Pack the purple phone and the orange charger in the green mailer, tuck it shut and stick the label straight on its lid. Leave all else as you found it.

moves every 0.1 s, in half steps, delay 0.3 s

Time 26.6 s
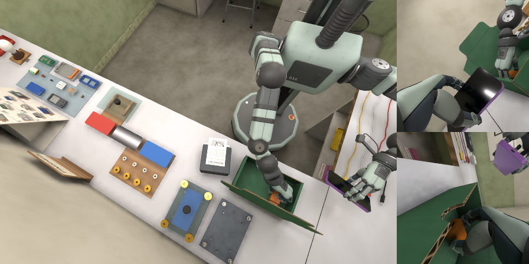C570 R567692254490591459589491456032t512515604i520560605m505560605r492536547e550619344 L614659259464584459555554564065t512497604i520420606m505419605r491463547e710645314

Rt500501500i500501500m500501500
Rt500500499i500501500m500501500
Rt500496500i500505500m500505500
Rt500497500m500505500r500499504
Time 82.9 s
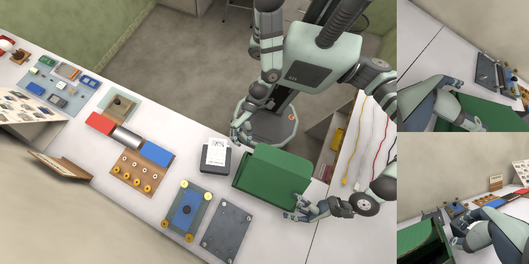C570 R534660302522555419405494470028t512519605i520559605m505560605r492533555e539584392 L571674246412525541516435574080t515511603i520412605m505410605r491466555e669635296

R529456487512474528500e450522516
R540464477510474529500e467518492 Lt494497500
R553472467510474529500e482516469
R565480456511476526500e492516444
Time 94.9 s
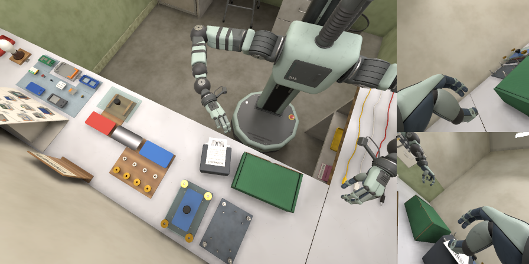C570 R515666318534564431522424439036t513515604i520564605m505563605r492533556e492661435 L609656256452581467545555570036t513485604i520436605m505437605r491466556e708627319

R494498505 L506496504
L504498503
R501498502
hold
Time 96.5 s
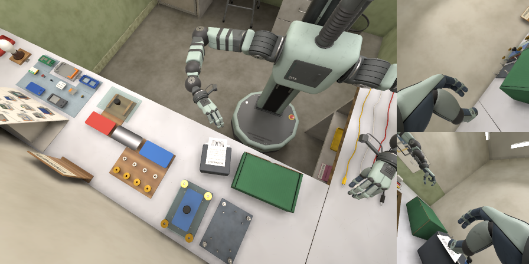C570 R510665321536562430527421444035t513516604i520563605m505563605r492533556e493664437 L613653258456577453552564556036t513485604i520436605m505437605r491466556e713631322

R497528472499500503500t500501500m500499500
R504522478t500506499i500496500m500497500r500501498
R510516479t500501500i500499500m500500501r500501500
R508510485m500500501
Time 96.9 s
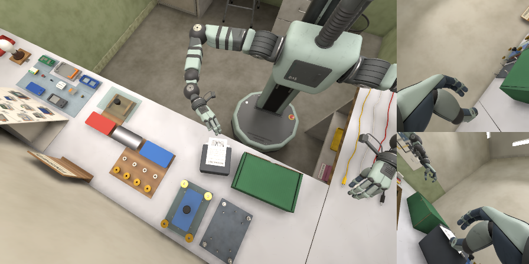C570 R508671315536562430528421445027t513520604i520560605m505560605r492533556e490655432 L613653258456577453552564556036t513485604i520436605m505437605r491466556e713631322

R506506490m500501500r500500501
Ri500501500
hold
hold
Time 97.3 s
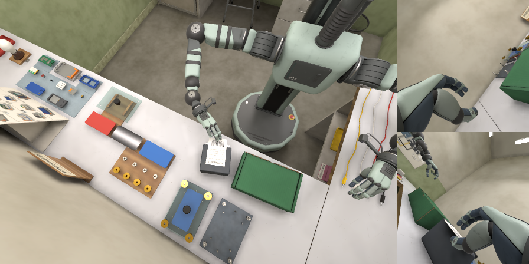C570 R509676310536562430528421445025t513521604i520558605m505559606r492534555e488646423 L613653258456577453552564556036t513485604i520436605m505437605r491466556e713631322

Rt500503500i500497500m500496500
Rt500504500i500496500m500495500
Rt500504500i500496500m500495500
Rt500504500i500495500m500495500
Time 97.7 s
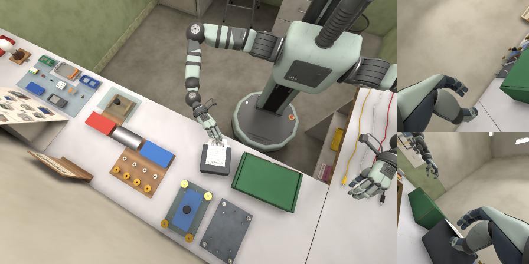C570 R509676310536562430528421445024t513521604i520558605m505558605r492534556e488646423 L613653258456577453552564556036t513485604i520436605m505437605r491466556e713631322

Rt500503500i500495500m500495500
Rt500503500i500495500m500495500
Rt500503500i500495500m500495500
Rt500504500i500495500m500495500
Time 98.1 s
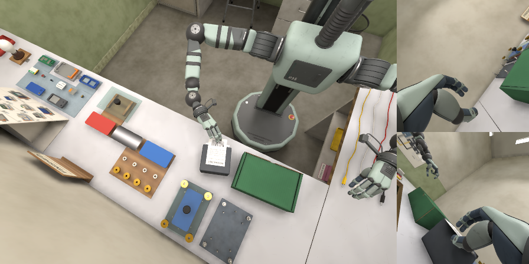C570 R509676310536562430528421445013t513526604i520552605m505552605r492534556e488646423 L613653258456577453552564556036t513485604i520436605m505437605r491466556e713631322

Rt500504500i500495500m500495500
Rt500504500i500495500m500495500
Rt500504500i500495500m500498500
Ri500499500m500500499
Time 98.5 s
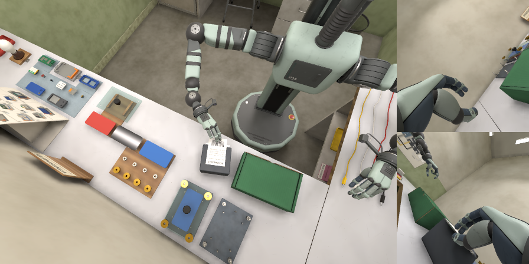C570 R509676310536562430528421445005t513529604i520547605m505546605r492534556e488646423 L613653258456577453552564556036t513485604i520436605m505437605r491466556e713631322

Rt500507498i499497499m500496498
Rt501512496i498495498m499494497r500500497
Rt501515494i498492496m499492496
hold
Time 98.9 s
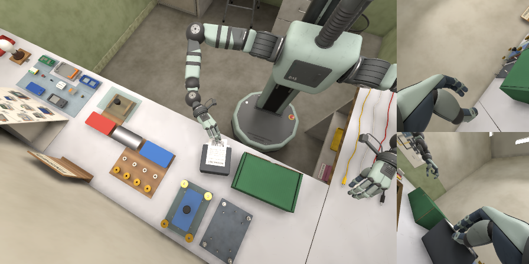C570 R509676310536561430528421445002t513530605i520544606m505545606r492534556e488646423 L613653258456577453552564556036t513485604i520436605m505437605r491466556e713631322

Rr500500498
Ri498494498r500500498
Rr500500498
Rr500500498
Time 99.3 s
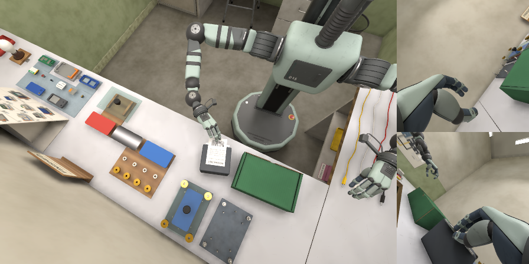C570 R509676310536561429528421446000t513531604i520543605m505544605r492534552e488646423 L613653258456577453552564556036t513485604i520436605m505437605r491466556e713631322

Rr500500498
R501498502
R502494504r500501498
R500484504
R502474508500502500500
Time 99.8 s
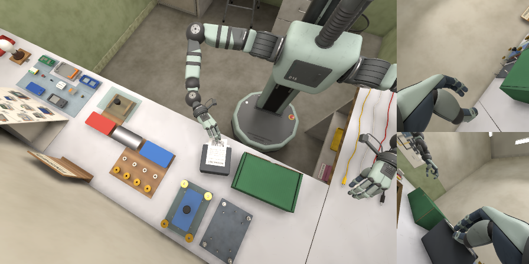C570 R509676310536561430528421445000t513531604i520543605m505544605r492534549e488646423 L613653258456577453552564556036t513485604i520436605m505437605r491466556e713631322

R504460512499504498500
R504448516497506495500t502511496i498494497m500495498r500501499
R506436520498508492500
R507428523496510488500
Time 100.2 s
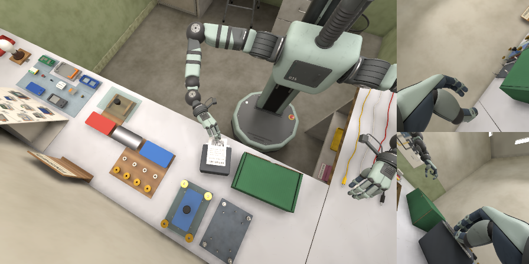C570 R509672311535561429527421445000t512534604i520543605m505542604r492535548e489648427 L613653258456577453552564556036t513485604i520436605m505437605r491466556e713631322

R513430516496512488500e506530521
R523440502496512488500e500496504
R541458479496512488500
R555474458495512487500
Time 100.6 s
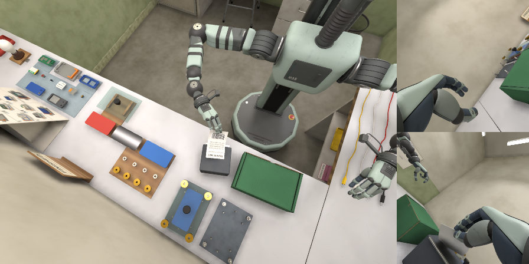C570 R510658315534557426518418446000t513534603i519543605m505543605r492536547e491658434 L613653258456577453552564556036t513485604i520436605m505437605r491466556e713631322

R565488442495514487500
R573498431496514488500
R577502427495514489500
R579502426494512488500
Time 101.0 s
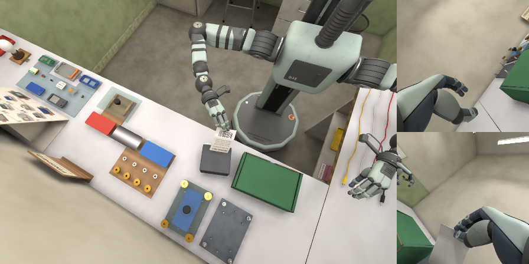C570 R517651310533553422507416446000t513534603i519543605m505543605r492536547e489651430 L613653258456577453552564556036t513485604i520436605m505437605r491466556e713631322

R579502426495512487500
R579502426495514487500
R580502428494514488500
R578502429494512488500
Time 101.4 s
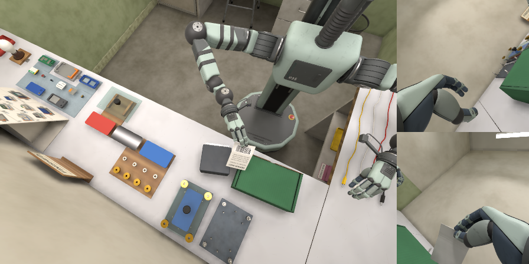C570 R535651293530547417493415449000t513534603i519543605m505543605r492536547e490631400 L613653258456577453552564556036t513485604i520436605m505437605r491466556e713631322

R566502440497510490500
R547500456498508492500t501510496m499494497
R527498477498506496500e522510460
R510498493
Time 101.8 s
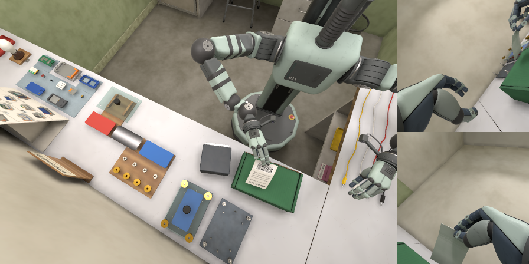C570 R552652277527542413480415452000t513534603i519543605m505543605r492536547e500628374 L613653258456577453552564556036t513485604i520436605m505437605r491466556e713631322

hold
hold
hold
hold
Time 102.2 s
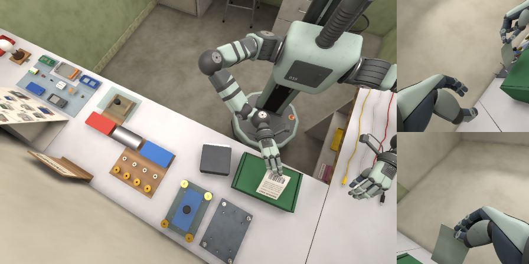C570 R557652272524541412476415453000t512534603i519543605m504542605r492536547e503629369 L613653258456577453552564556036t513485604i520436605m505437605r491466556e713631322

hold
R496498505
hold
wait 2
R502506504496500502500 L480502501500504500500t500498500i500502500m500502500
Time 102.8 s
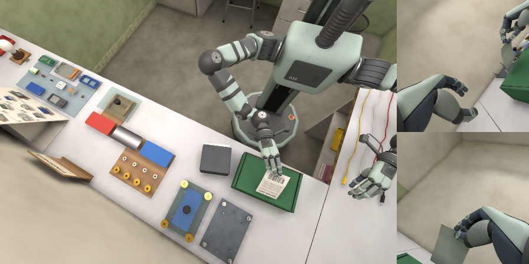C570 R556652272524541412476415453000t512534603i519543605m504542605r492536547e502629369 L613653258456577453552564556036t513485604i520436605m505437605r491466556e713631322

R505516504495500503500 L460508500500510500500t500495500i500505500m500505500e475488477
R505530504491500505500 L429514498499520498500m500505500e453480461
R506538508489500505500 L406518496499526498500t500496500i500505500m500505500e432474450
R506538512497502504500 L392522495499528498500t500497500i500505500m500505500
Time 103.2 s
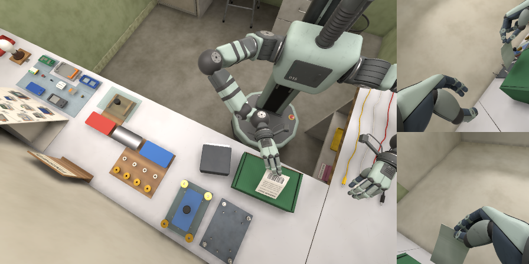C570 R557653272524540412477414455000t512534603i519543605m504542605r492536547e503631367 L610653258455577455554564555034t513484604i520438605m505438605r491466556e710629320

R506532517504502498500t500509496i499493497m501495497 L390522495500530500500t500497500i500505500m500505500
R507526519507500496500 L393520496500530500500t500497500i500505500m500505500
R507526519507500496500 L392522495501530497500t500497500i500505500m500505500
R505524513507500496500 L392522495501530497500t500496500i500505500m500505500
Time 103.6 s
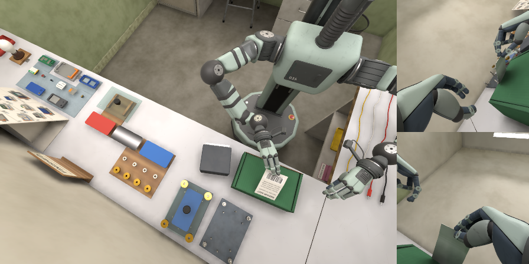C570 R558660273522538410479412457000t512534603i519543605m504542605r492536547e504638363 L590658257449578464564563544023t513479604i520444605m505444605r491466556e695624309

R503522510507500496500 L396520494500528500500i500506500m500505500
R504516507505500497500 L419516496500522500500t499496500i500506500m500505500
R504510507504500500500 L446510500500514500500t499496501i500506500m500506500
L476502501498506501500t500496500i500506499m500506499
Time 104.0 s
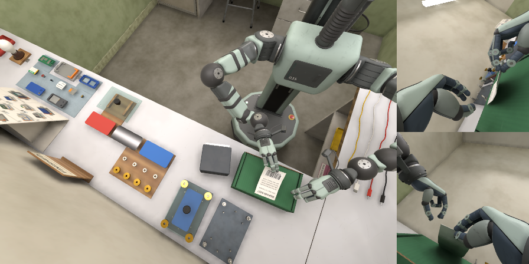C570 R559666276523542412476415453000t512533603i519542605m506542605r492536547e504640362 L567663256443579477573562530013t513476604i520450606m505451606r491466556e674624300

Lt500495500m500504500
Lt500494500i500502500
R501500502t501510497i499495498 Lt500495500
L501500502t500494500
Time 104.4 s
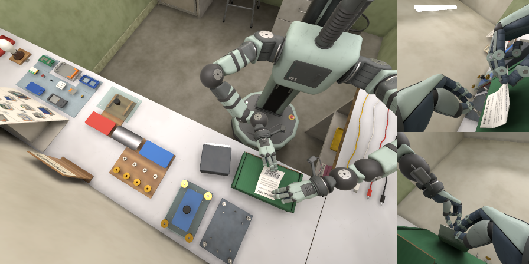C570 R559668277524545414476417450000t512533603i519542605m506542605r492536547e504640362 L556665255441579482575562523001t513471605i520457605m505457605r491466556e666626298

L497506504t500496499i499502499m500502499r500500499
L491512509t501493498i499503499m500503498r500500498
L482524514502500499500t500495498m500502498e485518492
L477534516t500496499i500502499r500500498
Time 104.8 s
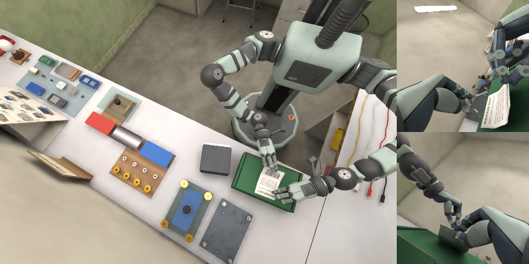C570 R559668277524545414476417450000t512534603i519542605m506542605r492536547e504640362 L557665255441579482575562523000t513467605i520458606m505458606r491466556e666626298

L480538513t500497499m500501499
L488534511m500502499
L495530507t500495498r500499499
L499522503r500499498
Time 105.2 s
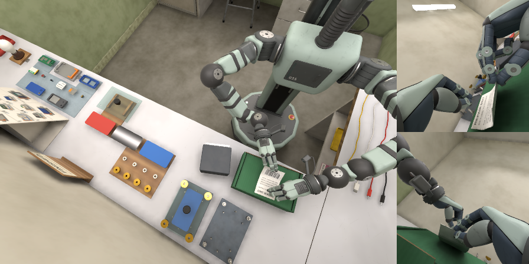C570 R559668277524545414476417450000t512534603i519542605m506542605r492536547e504640362 L553671258441579483576561523000t513465605i520458605m505458605r491466553e663630297

L501514502
Lt500496499i499504499m499504499
Lt501491497i498507498m499506497r500500499
Rt501507497i499496498m499496498 Lt501489496i497508497m499508496r500499498
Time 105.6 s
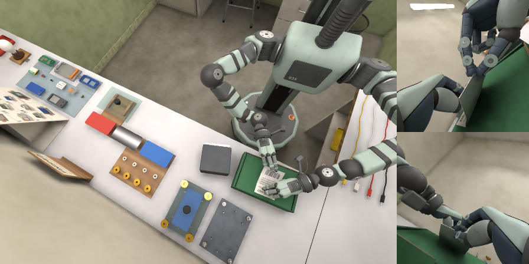C570 R559668277523545414476417450000t512534604i519542605m506542605r492536547e504640362 L551676259441579482575562523000t513463604i520458605m506458605r491465552e662632296

R501498502t500503499i500499499m499499499 Lt501491496i497507497m499507496
R501496502t500499500i500501500m500501500 Lt501494497i498505498m499505498r500499498
R501494502 Lt500499499i499503499m500502499r500499498
R500492500t500499500i500501500m501501500 Lt500501500i500502499m500501499r500500499
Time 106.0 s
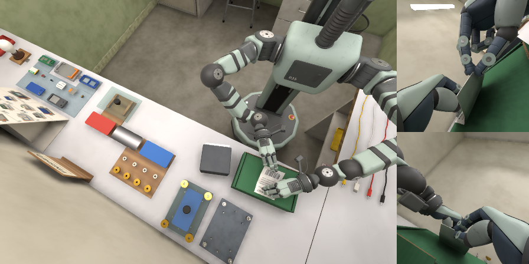C570 R559668277524545414476417450000t512534603i520543605m506542605r492536547e504640362 L551677259441579482575562523000t513461603i520458606m505458605r491465550e662632296

R500492500t500499500i500501500m500501500 Lt500497498i499505498m500503498r500501501
R498492501t501497500i500503500m500503500 Lt501492496i498507497m499506497r500501501
R499492503t501492500i500509500m500509500r500499502 Lt501491496r500500499
Rt501487500i500512500m500512500r500498505 Lt501493497i498507497m500508497
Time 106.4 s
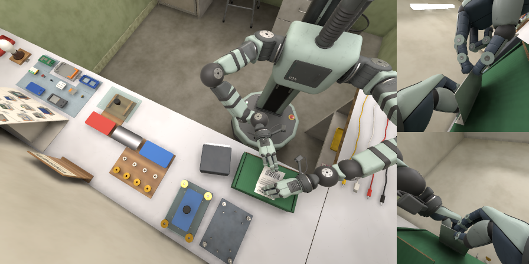C570 R559667277524544414476417450000t512532604i520544605m506544605r492536547e504639363 L551677259441579482575562523000t513461603i521457606m504458605r491464548e662632296

Rt501484500i500513501m499513501r500498505 Lt500498500i499504499m501505499r500500499
Rt502486499r500499505 Lt501499500r500500501
R501498502t502490499i500505500m499505500r500500504 Li498504499r500501502
Lt500497499m501504498r500501502
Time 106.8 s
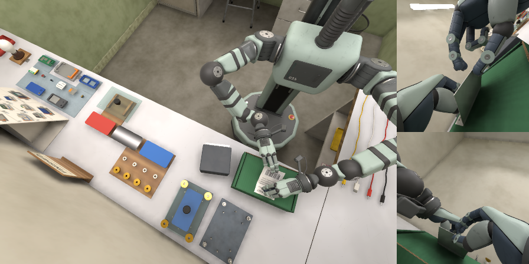C570 R559666277524544414476417450020t512521604i520554605m506554605r492534550e504638363 L551677259441579482575562523000t512460602i521459605m503459605r491464548e662632296

Lt500497499m501505498
Rt502500500 Lr500500501
R503498505t501505501
R503500510t499507501 L501508502
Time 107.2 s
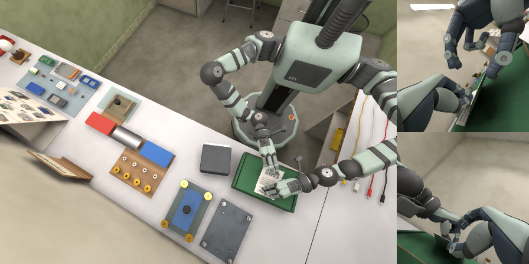C570 R559666277523544414476416451038t512510603i520560605m505560605r492534555e504638363 L551677259441578482575562523000t513461603i521459605m504460605r491465549e662632296

R507500519t499508501
R512498528
R515498533
R515498535e496524497
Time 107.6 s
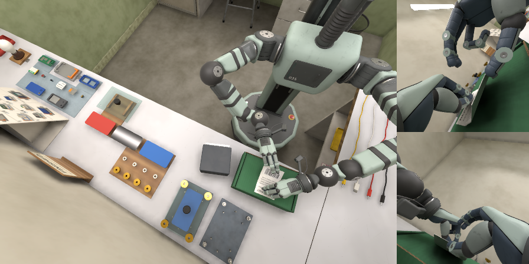C570 R560666278524544414476416451034t513514604i520561605m505561605r492534555e504638363 L551677258441578482575562523000t513462603i521459605m505460606r491465550e662632296

R514496536e488536504
R505492536e480538514
R486480539t500496500i500504500m500504500e472512537 L502502504
R462464540499500498500t500492500i500508500m500508500e458472566 L502488504
